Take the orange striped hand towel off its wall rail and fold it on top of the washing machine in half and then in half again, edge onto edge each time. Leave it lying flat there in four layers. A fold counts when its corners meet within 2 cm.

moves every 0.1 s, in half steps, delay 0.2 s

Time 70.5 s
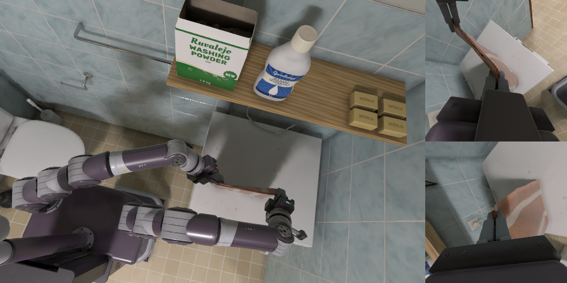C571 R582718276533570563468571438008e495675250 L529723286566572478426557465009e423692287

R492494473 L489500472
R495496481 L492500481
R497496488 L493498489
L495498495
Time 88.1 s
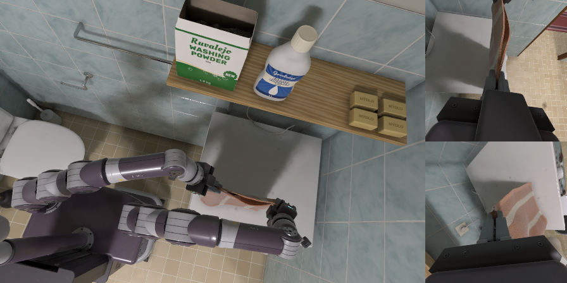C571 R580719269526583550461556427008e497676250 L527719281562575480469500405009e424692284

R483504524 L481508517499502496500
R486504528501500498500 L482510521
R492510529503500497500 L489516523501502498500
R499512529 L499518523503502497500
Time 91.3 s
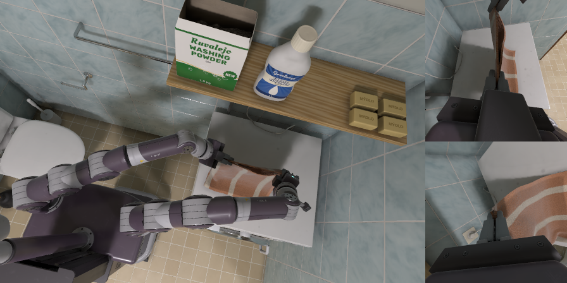C571 R595734298531574559465567434008e508684259 L542735309575566490465526410009e432709296

R502522508 L502522516507502494500
R503534514501500498500 L505532523509502494500
R504548518 L509542529511502493500
R507558519 L510552533515502494500
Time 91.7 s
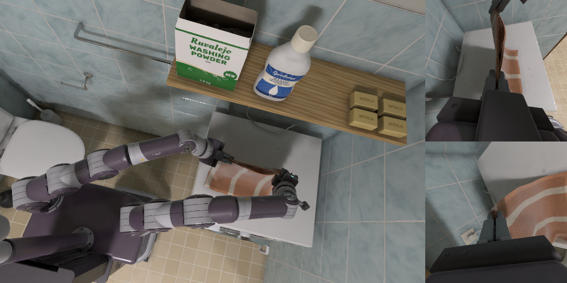C571 R595739300531574560465567435008e509685260 L543740313577564492465530411009e432709297

R507566519 L509562531516504498500
R504570516 L506566527515504501500
R502574508 L503570520514506505500
R498574500502500500500 L500570508512506506500
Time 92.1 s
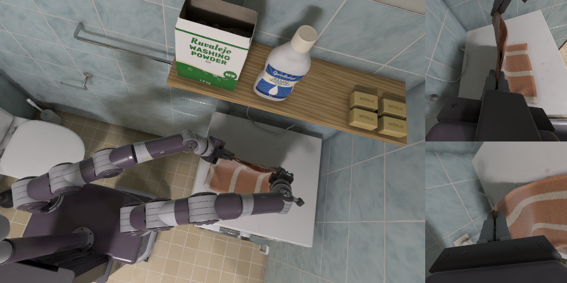C571 R597753305531574560466567435008e513690262 L546753320577563496463540416009e435717300

R495572489505500497500 L496570493507506504500
R492570475507500496500 L491568478505508503500
R487564462509502496500e521518477 L487566462500508502500e501504494
R486560456511502493500 L483562455498506500500
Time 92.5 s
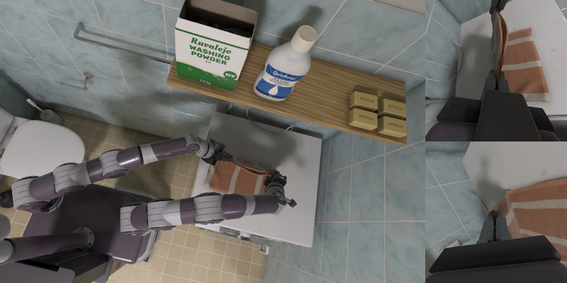C571 R597772302532571563467570437008e517696261 L545771318574567495456543421009e436723300

R488554456509500494500 L484556459498504500500
R489546463507500494500 L485550464498504500500
R490532476505500497500 L490534474500504500500
R492518485503500497500 L492518483
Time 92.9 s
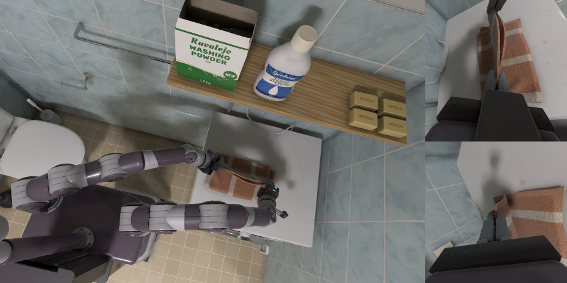C571 R595783293535566567469575442008e521700256 L543783310574567492453542422009e436723297

R494506493 L494506493500502500500
R497500497
L496498499
hold
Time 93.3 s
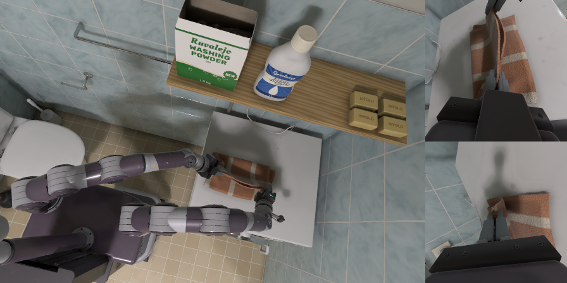C571 R594785292536565568470576443008e521702254 L543785309574567491453542423009e436724296

hold
hold
hold
R495500495502500500500 L495502495499500502500
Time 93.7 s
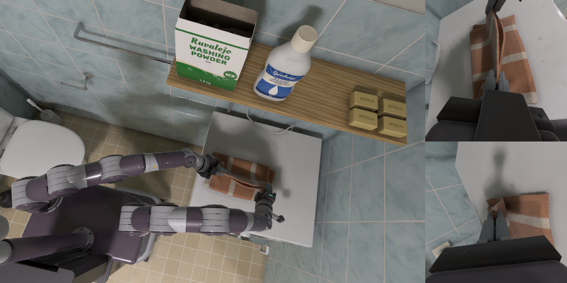C571 R594785292536565567470576443008e521702254 L543785308574567491453542423009e436724296

R493506489 L493506489
R491512478502500500500 L489514480497500507500
R489518470 L487520472498500509500
R487524464504500499500 L486528468496500511500
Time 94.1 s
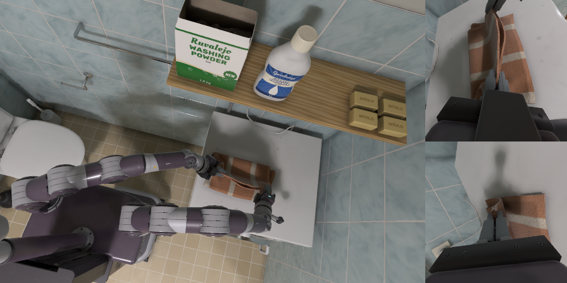C571 R593787289536564568470577443008e522703253 L541787306571570490451539422009e436723295

R485526462 L486526466496500511500
R485524464501500498500 L484526467496500511500
R486522468501500498500 L485524471496498509500
R490516476 L489518480497498507500
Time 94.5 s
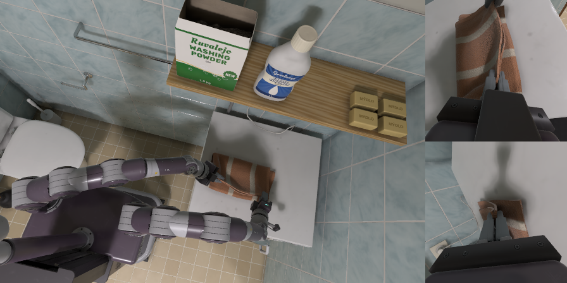C571 R591793282536562569471578445008e523706248 L539793299566574489449533421009e438724292

R492510485 L493510487499500504500
R496502493 L494502493
L495500497
hold
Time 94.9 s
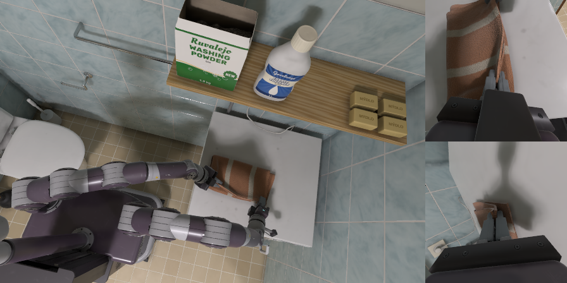C571 R590795279536562570471579445008e523708245 L538796296564576488449531420009e438724291

hold
hold
hold
R498498500
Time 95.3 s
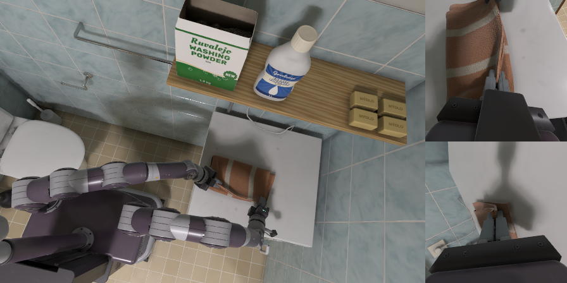C571 R590795279536562570471578445008e523708245 L538796296564576488448531420009e438725291

R499498502 L498498500
hold
hold
hold
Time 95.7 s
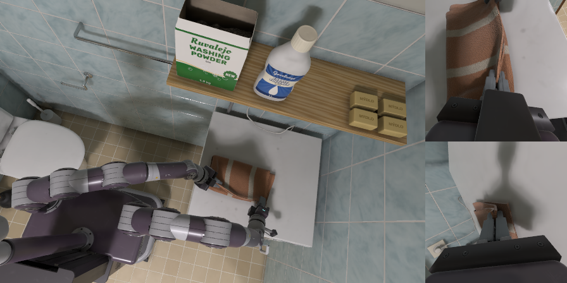C571 R590795279536562570471578445008e523708245 L538796297564576488449531420009e438725291

R498498500502500500497 L496498501500500502497
R498496500502500500514 L494498501500500500516
R498494500 L492496500
R498492500500500500519 L492494500500500500509
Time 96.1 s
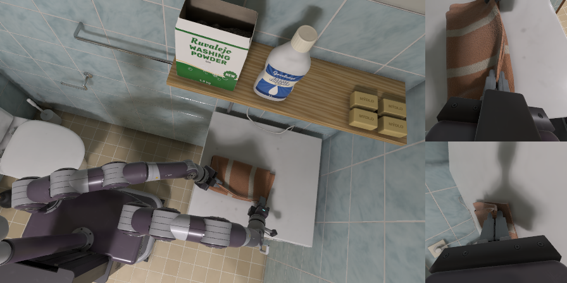C571 R590795279536562570471579446007e523708245 L538796297563577489448531420023e438725291

R495488497 L490490502
R494486493 L486486503
R490480482 L478472503
R483472473 L470460505
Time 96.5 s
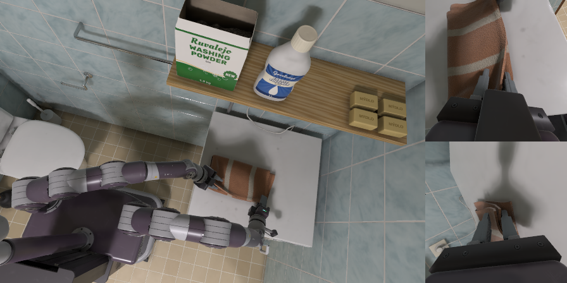C571 R589793278536562570471579446026e522706245 L536794297563577489448531420032e437722291

R480464468498500500500 L462454511500502498500
R484460469494502501500 L458454522501504494500
R497456480491504504500 L455460543505508486500
R509456494486506509503 L453472562510512479497
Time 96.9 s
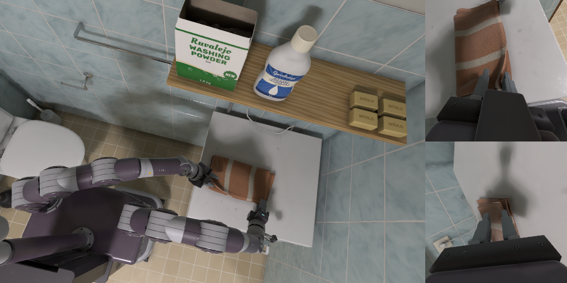C571 R586786271537564568470577444026e518700242 L528784301566574488448533421032e431710293

R516458507482508512500 L456482574511514475500
R519460512480510511500 L458488576510516473500
R514468509485508508500e496486517 L469492559510512479500e461528528
R509478504491504504500e499490513 L480494536507508486500
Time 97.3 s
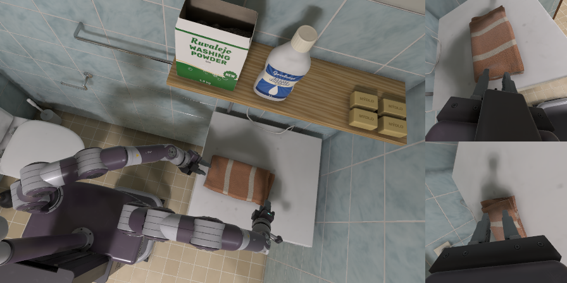C571 R590778272535573558461568438029e515693247 L520781314576563486448546428032e420709300

R504490501e501496506 L489496515504504493500
Re502500501
hold
R498498499500500500500
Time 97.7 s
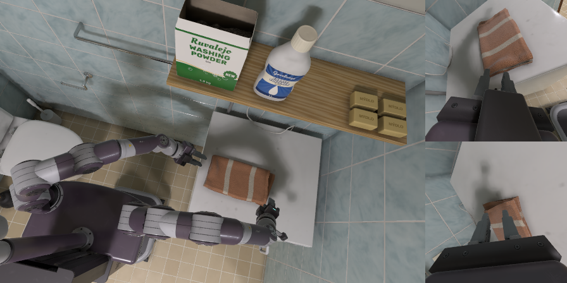C571 R591775273535577554459564435029e515692248 L518780319580559485449552432029e417712302

hold
hold
R491502514500500500496 L504498501502502500496
R483506535500498500487 L513500503504502501487
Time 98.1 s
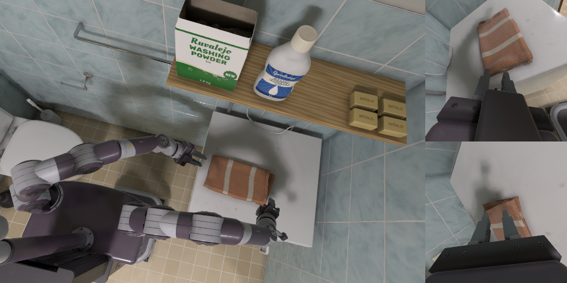C571 R591776273535577554459564435029e515692248 L518780319580559485449552432029e417712302

R477512559500494500500 L524502507506504501500
R471518579500492500493 L533502511510508500493
R468522590500494500500 L538504514513508501500
R466522592500494500493 L538504514513508501493
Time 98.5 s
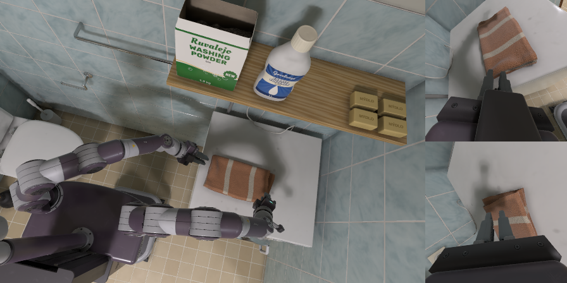C571 R587779284533577555461564434007e514691254 L523781321579560485446555437008e421715304

R465526588500494500500 L539508509510508500500
R468530582500494500500 L537518508510506498500
R472540566 L532532507506504499500
R480544548502498500500 L523542503
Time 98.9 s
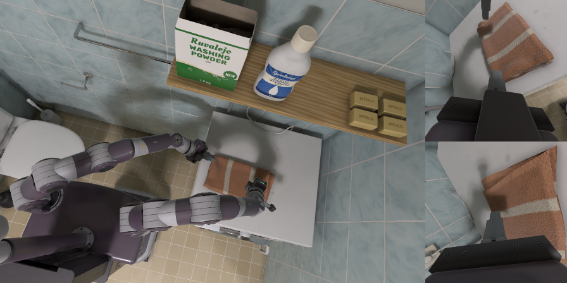C571 R580785304530577556464564432000e513692264 L532784323577562485442560445000e428722306

R488544526 L513544501
R494538508 L504538499
R496530499 L500530498
R498518499 L498520499
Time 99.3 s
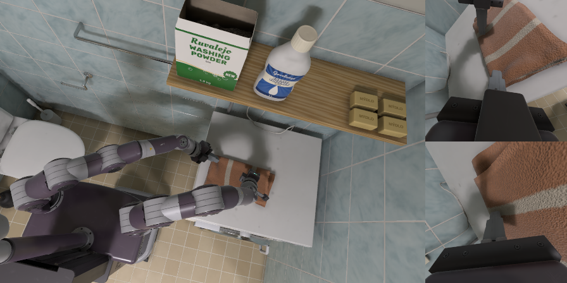C571 R578795311530577557464564432000e516698269 L536793324577562485441560445000e432731307

R498498499 L498496499
R498478499 L496476499
R497458497 L496454499
R500440492500500500510 L489440498500498500510
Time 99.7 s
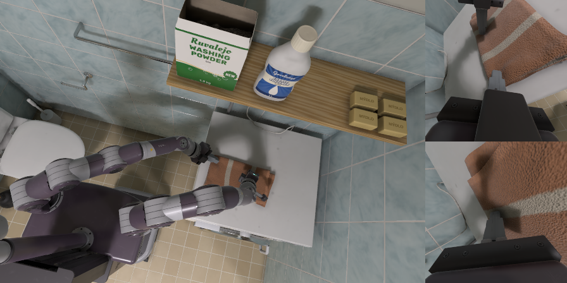C571 R578795311530577557464564432000e516698269 L536793324577562485442560445000e432732307

R511436475500504500509 L471442499498496500509
R522440456498506500517 L449452502496494499510
R534448436499508502500 L432462506493492497500e452444495
R542452424499510502515 L420468509491492498511e441452495
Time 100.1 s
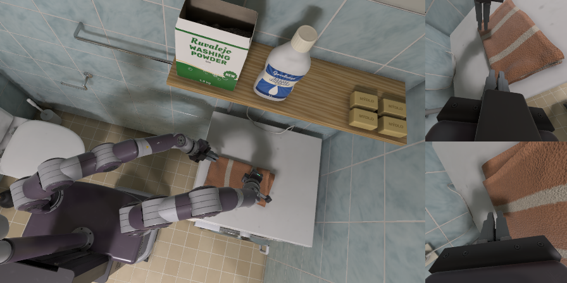C571 R582781304531577555462564433020e512691265 L529781325579560487444559442020e427719306

R543454422498512500500 L415472508490492500500
R543454422498512500511 L413474506490490500512
R543454422498512500500 L413474506489490498500
R540458425498510500504 L419476507491492498504
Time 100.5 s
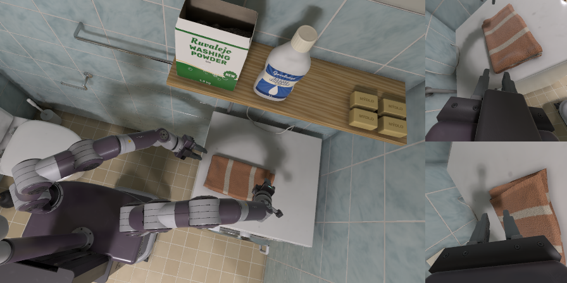C571 R590773290534578552456563435043e513689257 L513776326580559488449556435043e413708304

R529466442498508500500 L437482504492494500500
R519478461498506500500 L458488504
R510488481 L478492503
R503496495 L490498500498500500500
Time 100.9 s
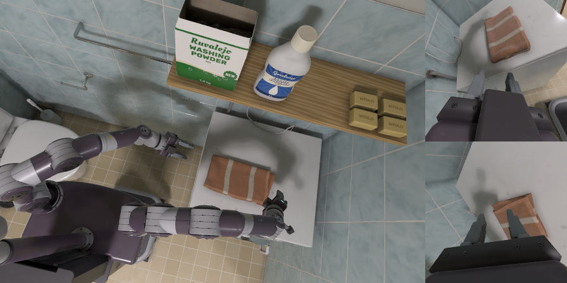C571 R597766277537579549452561437047e514690252 L500771327581557489453553429047e403702302

hold
hold
hold
hold
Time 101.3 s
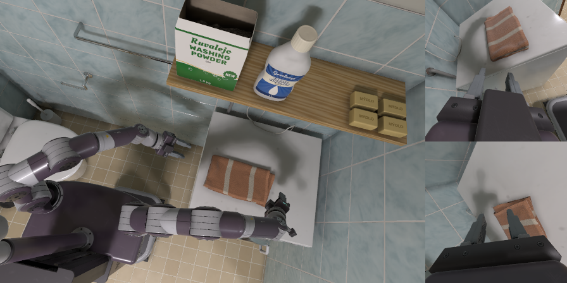C571 R598766276537579549452561437047e514690252 L499771328581557489453553429047e402701302

hold
hold
hold
hold
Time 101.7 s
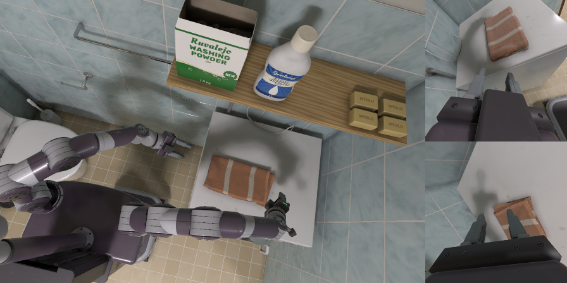C571 R598766276537579549452561437047e514690252 L499771328581557489453553429047e402701302

hold
hold
hold
hold
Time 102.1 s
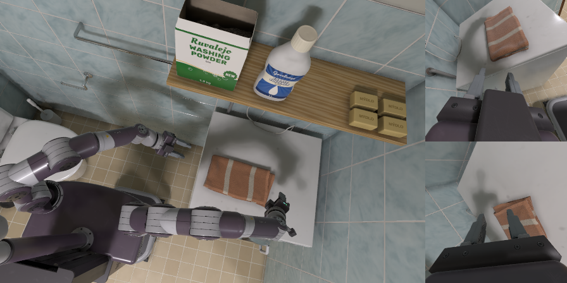C571 R598766276537579549452561437047e514690252 L499771328581557489453553429047e402701302

hold
hold
hold
hold
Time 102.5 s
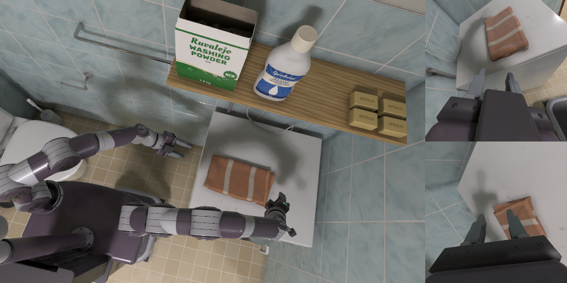C571 R598766276537579549452561437047e514690252 L499771328581557489453553429047e402701302

done
